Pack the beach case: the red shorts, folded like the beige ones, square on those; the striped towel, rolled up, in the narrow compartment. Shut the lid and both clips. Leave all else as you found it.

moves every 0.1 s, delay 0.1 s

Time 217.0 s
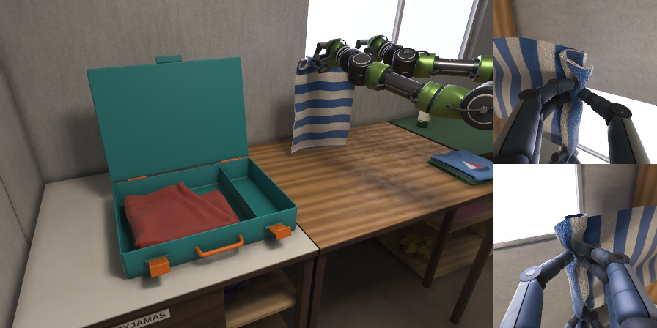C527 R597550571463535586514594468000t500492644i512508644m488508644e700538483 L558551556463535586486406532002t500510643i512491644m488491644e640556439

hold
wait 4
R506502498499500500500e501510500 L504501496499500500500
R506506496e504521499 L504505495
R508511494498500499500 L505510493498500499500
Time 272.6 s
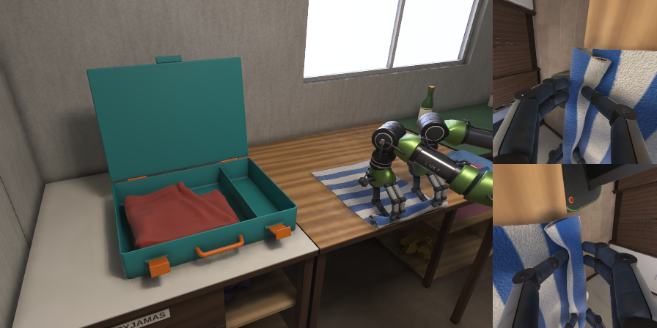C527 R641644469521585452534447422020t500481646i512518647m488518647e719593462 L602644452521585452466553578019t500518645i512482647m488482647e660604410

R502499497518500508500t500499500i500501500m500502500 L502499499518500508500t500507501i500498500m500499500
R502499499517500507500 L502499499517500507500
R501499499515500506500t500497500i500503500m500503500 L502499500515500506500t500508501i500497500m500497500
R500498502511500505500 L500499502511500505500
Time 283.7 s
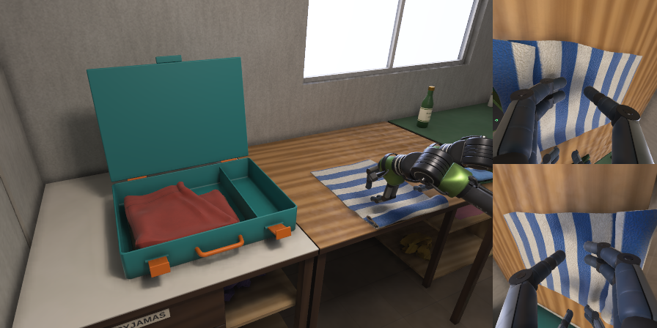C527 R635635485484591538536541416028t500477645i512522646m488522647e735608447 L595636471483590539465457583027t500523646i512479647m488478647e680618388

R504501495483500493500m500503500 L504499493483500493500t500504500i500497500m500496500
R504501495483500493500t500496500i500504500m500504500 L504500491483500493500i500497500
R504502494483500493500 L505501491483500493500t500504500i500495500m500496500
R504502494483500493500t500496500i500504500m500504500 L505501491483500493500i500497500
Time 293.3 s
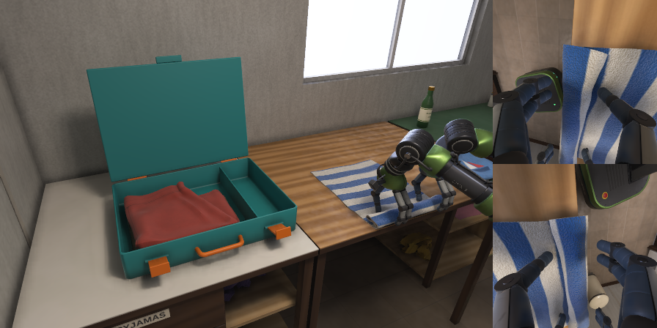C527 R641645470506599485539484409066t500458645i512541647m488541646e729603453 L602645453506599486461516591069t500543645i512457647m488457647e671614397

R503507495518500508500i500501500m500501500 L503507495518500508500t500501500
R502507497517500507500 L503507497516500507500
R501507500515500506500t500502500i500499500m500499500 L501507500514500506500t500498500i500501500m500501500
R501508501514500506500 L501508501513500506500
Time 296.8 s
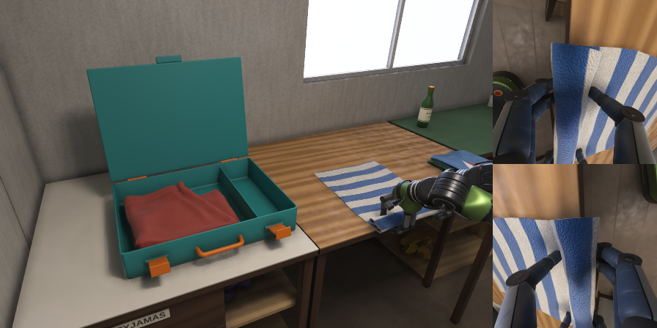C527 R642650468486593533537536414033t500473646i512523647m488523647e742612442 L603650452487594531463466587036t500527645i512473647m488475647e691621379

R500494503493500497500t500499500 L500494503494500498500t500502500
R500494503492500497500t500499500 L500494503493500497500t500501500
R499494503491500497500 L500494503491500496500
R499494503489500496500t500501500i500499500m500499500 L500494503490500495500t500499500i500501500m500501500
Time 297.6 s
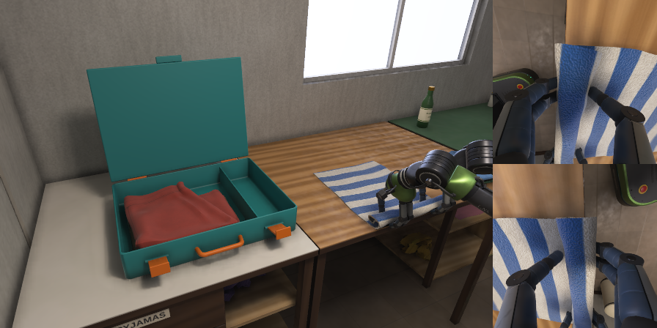C527 R641647470495599511539512409034t500474646i512525647m488525647e736608446 L602647453495599511461488591037t500528645i512473647m488474647e681619386

R500496502486500494500t500501500 L500496503487500494500
R501497503486500494500t500501500m500499500 L500496503486500494500m500501500
R500497504485500494500t500501500i500499500m500499500 L500497503486500494500i500501500
R500498503485500494500t500503500i500497500m500497500 L500497503486500494500
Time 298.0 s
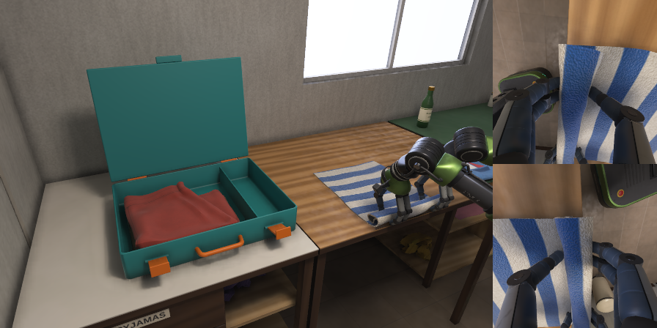C527 R641646470503600494540494408032t500475645i512525647m488524647e731605450 L602646454503600495460506592035t500527645i512474647m488475647e675616393

R500497503485500494500t500501500i500499500m500499500 L500498503486500494500t500499500m500501500
R500497503485500494500t500501500i500499500m500499500 L500497503486500495500
R500497504485500494500t500501500i500499500m500499500 L500498503486500495500
R500498504485500494500 L500497504486500495500i500501500m500501500
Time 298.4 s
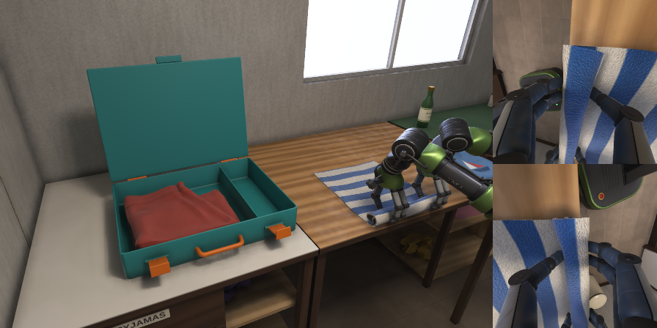C527 R641645471510597476538474411029t500477645i512523647m488522647e726601455 L602645454510597477462525589034t500526645i512475647m488476647e668612400

R500498504486500494500 L499498504486500494500
R499498504486500494500t500501500m500499500 L499498505486500494500
R499498505486500494500 L499498505486500494500t500499500
R499499505486500495500m500499500 L499498504488500495500
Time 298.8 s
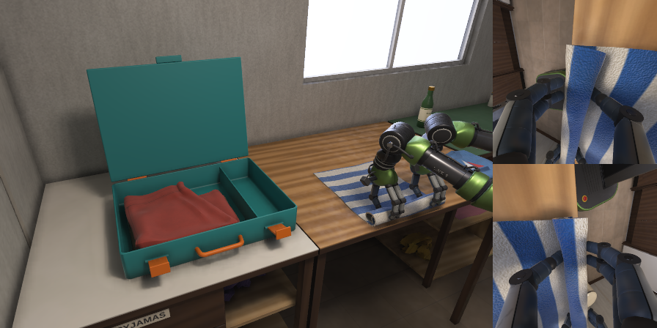C527 R640645472518590460536456418027t500478645i512522646m488521647e721595460 L601645455517591461464542583033t500526645i512475647m488476647e662606407

R500499504489500496500t500501500i500499500 L500498504490500496500i500501500m500501500
R500499503492500497500m500499500 L501499502493500497500
R501499501
Ri500499500m500499500
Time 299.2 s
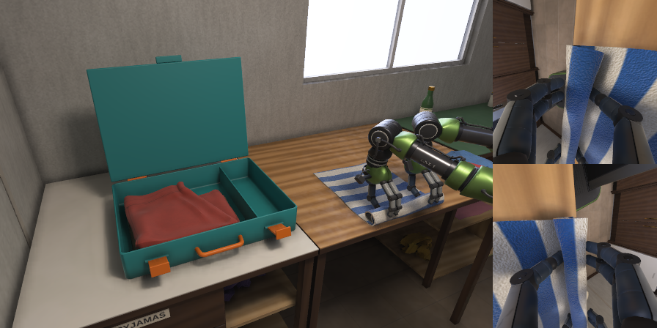C527 R640645473523582447533443425025t500479645i512521646m488520647e716589465 L601644457522584450467555577031t500524645i512476646m488477647e658601413

hold
Rm500499500
Rt500501500
R501499500501500501500 L501499500501500501500
R501499500504500502500t500499500 L501499500504500502500
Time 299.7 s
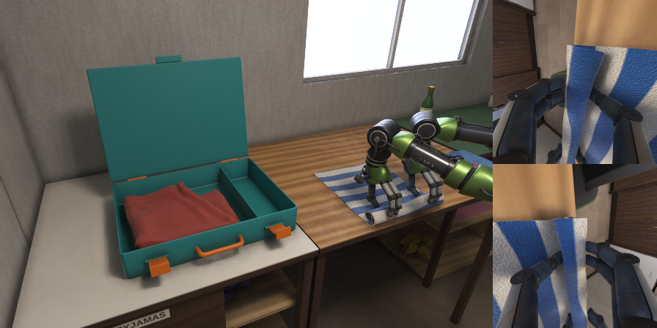C527 R640645473523581446532442426023t500479645i512521646m488519647e716588466 L601644457522583449467556576030t500524645i512476646m488477647e658601414

R501498501507500503500t500498500i500501500m500502500 L501499501507500503500
R501497502510500504500 L500498501510500504500
R500497503511500505500t500498500i500502500m500503500 L500498502512500505500
R500497504512500505500i500501500 L500497503513500506500
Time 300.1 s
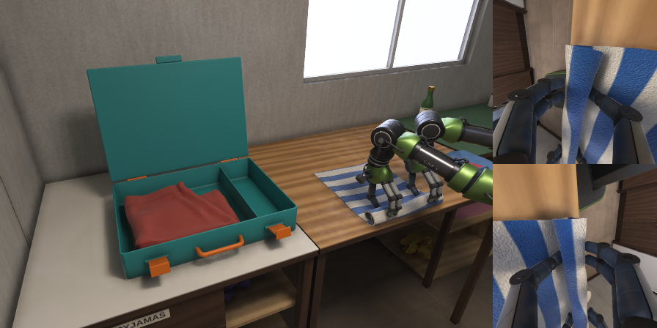C527 R640644474520586454534449421026t500478645i512521646m488521647e718591464 L601644457519588456465548581030t500524645i512476646m488477647e660603411

R499497505511500505500 L500497504512500505500
R499497506510500504500 L499496505510500504500
R498497506508500503500t500499500i500501500 L498497506507500503500t500499500
R498497506506500503500 L498497507506500503500
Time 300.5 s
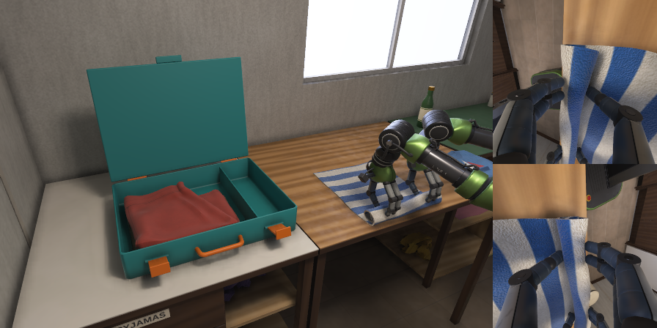C527 R639644476515593465537462415028t500477645i512522646m488522647e721594461 L600644459514594469463534587031t500525645i512476646m488477647e663607407

R498497507506500503500 L498497507506500503500i500501500
R499497507507500503500 L498497507507500503500m500501500
R499497506508500504500 L498496507507500503500
R499497506509500504500 L498497507508500504500
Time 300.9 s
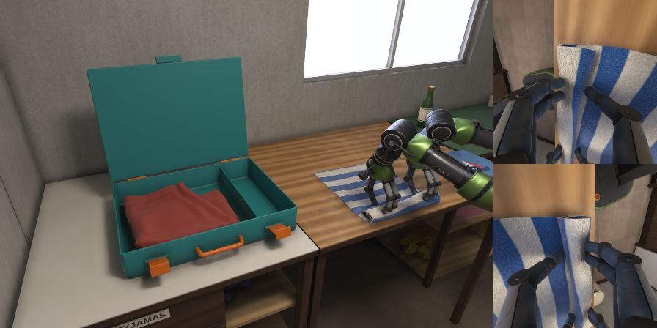C527 R637643479511596474538472412030t500476645i512523647m488523647e722596459 L598643462510597477462525589029t500524645i512477646m488478647e664608405

R499498506510500504500 L499497507509500504500
R499497505510500504500 L499497507509500504500
R499497504509500504500 L499497506508500503500t500501500m500499500
R499497504507500503500 L499498505507500503500
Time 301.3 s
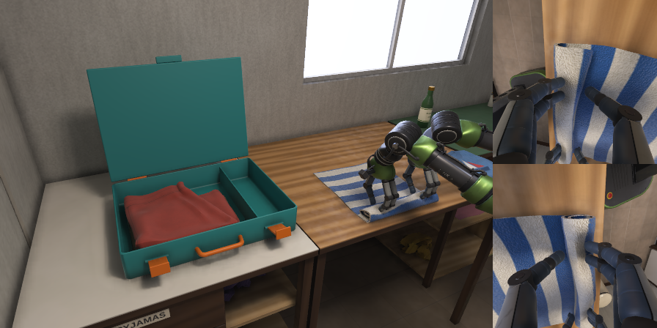C527 R636642481507598484539483410030t500476645i512523647m488523647e723598458 L598642465506599486461515591029t500524645i512477646m488478647e665609404

R501499503505500502500
hold
hold
L501499500i500499500
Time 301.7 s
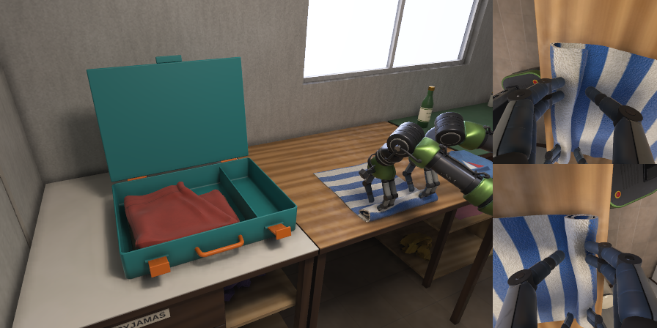C527 R636642482505599490540489409030t500476645i512523647m488523647e725599456 L597642466504600491461509591030t500525645i512477646m488477647e666610402

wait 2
R500500501501500501500m500500499 L500499502502500501500
R500500503503500502500 L500500504505500502500
R499500505507500503500 L499500505508500504500
R499499505508500503500t500499500i500501500m500501500 L499500506510500504500
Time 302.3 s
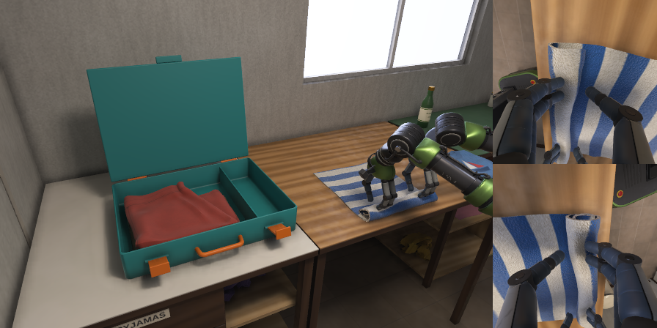C527 R636642483503600492540491409030t500476645i512523647m488523646e725599456 L597642467503600495460506592031t500525645i512476646m488477647e666610402

R499497505502500501500m500501500 L498498506503500502500
R499496504495500498500t500498500i500502500m500503500 L498496505495500498500t500501500i500499500m500498500
R500496504489500496500t500498500i500502500 L499495504488500495500i500498501
R500497503487500494500t500497500i500503500m500503500 L500495503486500494500t500503500i500497500m500497500
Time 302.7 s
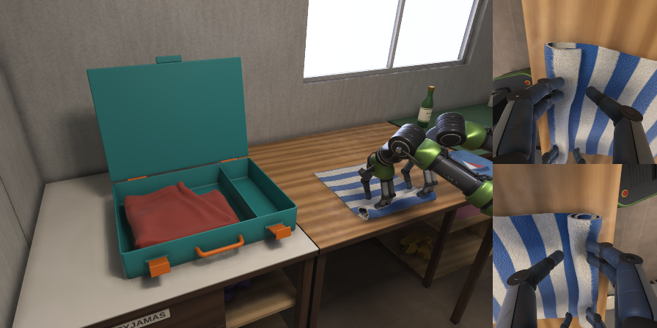C527 R635641484503600493540492409033t500475645i512525647m488525646e725599456 L596642469502600496460504592032t500525645i512476646m488476647e667611401

R501497502486500494500t500498500i500502500m500501500 L502496501485500494500t500502500i500498500
R501496500486500494500t500498500i500502500m500501500 L502496500485500494500t500503500i500497500m500497500
R502496499486500495500 L502497499485500494500i500498500m500498500
R502497499487500495500t500497500i500503500m500503500 L502497499486500494500t500504500i500496500m500497500
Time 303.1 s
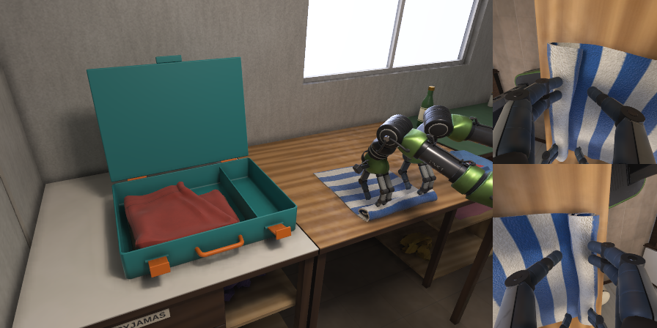C527 R635641484511596476538474411038t500472645i512527647m488527646e720594461 L596641469509597478461524589038t500528645i512473647m488473647e661605409

R502498499 L502498499i500497500
Rt500496500i500504500m500504500 Lt500504500i500496500m500496500
R502499497 L502499497
R503499497t500496500i500504500m500504500 Lt500504500i500496500m500496500
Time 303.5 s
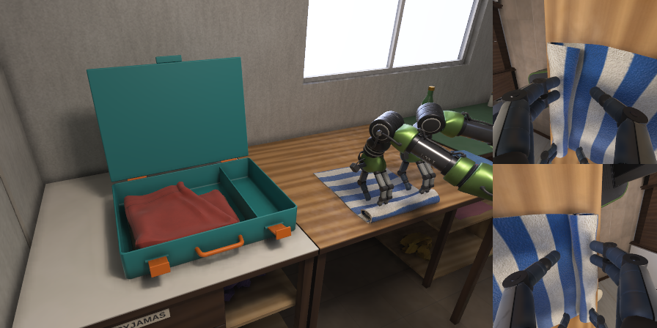C527 R635640484514593467537464414045t500468645i512531647m488531646e717590464 L596640468514594469463534586045t500532645i512469647m488470647e658601413

R503500496 L502499496m500497500
R503500497t500496500i500504500m500504500 L502499497t500504500i500496500m500496500
R502500497t500496500 L503500496m500496500
R503500496501500501500t500496500i500504500m500504500 L503500496501500501500t500504500i500496500m500496500
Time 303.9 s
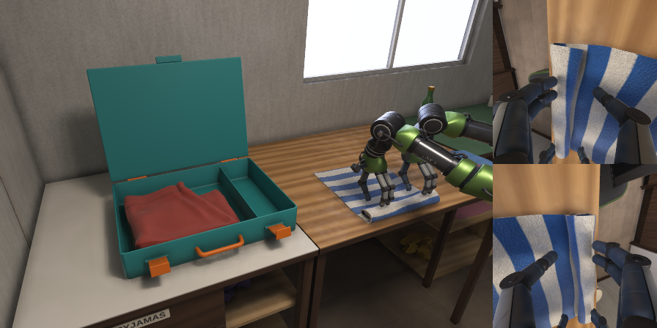C527 R636640483514593467537464414053t500464645i512535647m488534646e718591463 L596640467514594469463534586053t500536645i512466647m488466647e658601413

R503500496t500497500i500504500m500504500 L503500495i500496500m500496500
R504500495t500496500i500504500m500504500 L503500495t500504500i500496500m500496500
R503500495501500500500i500504500m500504500 L504500495t500504500i500496500m500496500
R503501495t500496500i500504500m500504500 L504500496t500504500i500496500m500496500
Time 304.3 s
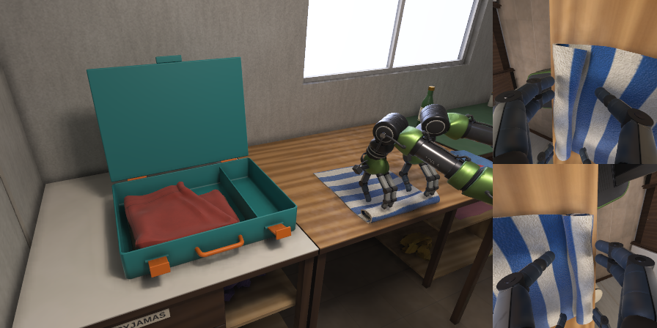C527 R636641481513594468537465414061t500460645i512539647m488539646e719592463 L597641465513594470463533587062t500540645i512461647m488461647e659603411

R503501496 L503500496501500500500
R503500497 L502500497
L502500498
hold
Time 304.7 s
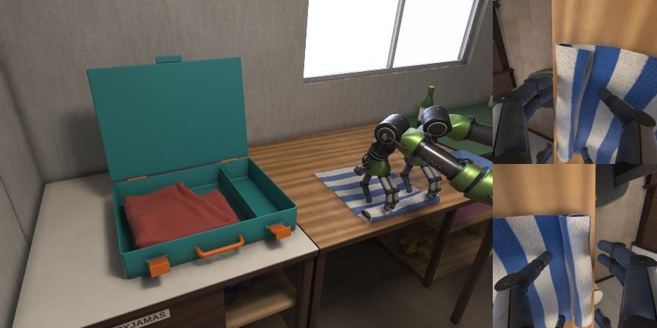C527 R637641480514594469537466414067t500457645i512542647m488542646e720593461 L598641464513595471463532587068t500543645i512458647m488458647e660604410

hold
hold
R502500499501500501500 L502499498501500501500t500501500i500499500m500499500
R502500498503500501500t500498500i500502500m500502500 L503500496502500501500t500502500i500497500m500498500
R503501496504500502500 L504500494503500502500
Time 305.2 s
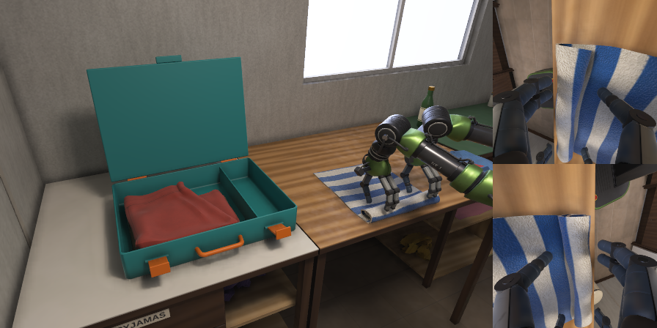C527 R637641480513594469537467414068t500457645i512542647m488542646e720593461 L598641464513595471462532587068t500543645i512458647m488458647e660604410

R504501495505500502500t500497500i500503500m500504500 L504500493504500502500t500503500i500497500m500497500
R504502495506500503500 L504501492505500502500
R503502495506500503500t500497500i500503500m500503500 L504502493506500502500t500503500i500497500m500497500
R503502495506500503500i500503500 L504503493506500503500
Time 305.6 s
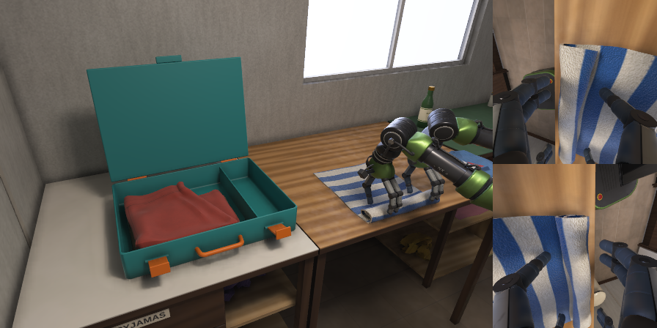C527 R638642478510597476538474411074t500454645i512545647m488546646e723597458 L599642461510597477462525589075t500547645i512455647m488455647e664608405

R503503495506500503500t500496500i500504500m500503500 L504503494506500503500t500503500i500497500m500497500
R504504494507500503500t500497500 L504504493506500503500
R505506494509500503500t500497500i500503500m500503500 L504504493508500503500t500502500i500498500m500498500
R505507492510500504500 L505506493510500504500
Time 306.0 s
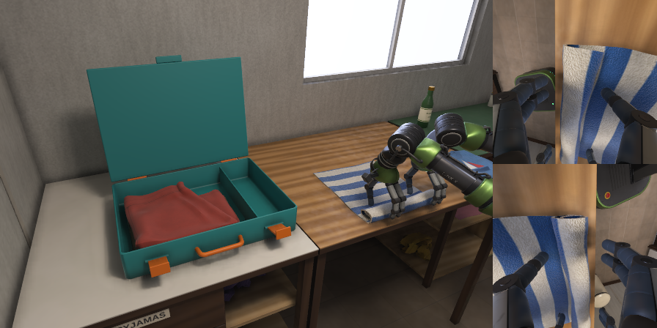C527 R638644477507598483539482410080t500450645i512548647m488548646e725599456 L600643460507598484461518590080t500549645i512452647m488452647e667610402

R504508492511500505500t500498500i500502500m500502500 L504508492511500505500m500499500
R504508492512500506500 L505509493512500505500
R505509492512500506500t500501500i500499500m500500501 L504509493512500505500t500499500i500501500m500501500
R505509492512500505500t500501500i500499500 L504508493512500506500
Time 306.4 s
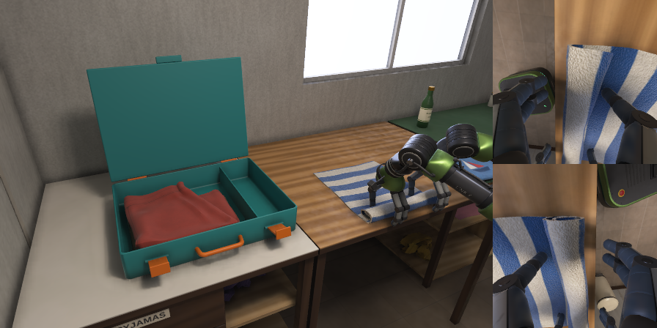C527 R639646475501600497540497408084t500449645i512550647m488550646e730604452 L601647457501600497460503592081t500550645i512451647m488452647e673615395

R504508492512500505500t500503500i500498500m500498500 L504508493512500506500i500501500m500500499
R504507493512500505500t500501500i500499500m500499500 L504507493512500505500t500498500m500501500
R504506494511500505500t500503500i500497500m500498500 L503505494511500504500t500497500i500503500m500503500
R503504496508500503500t500502500i500499500m500499500 L503503496508500503500t500498500i500501500m500501500
